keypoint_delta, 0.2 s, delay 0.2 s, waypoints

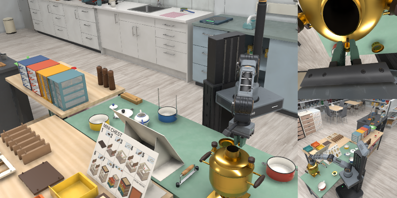R 358 798 1110, 0 100 0, -75 0 66, 15. Base. Camera 1816, -3 45 89, 100 6 0

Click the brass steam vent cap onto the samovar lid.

R497521500490500510511500491 B500500500
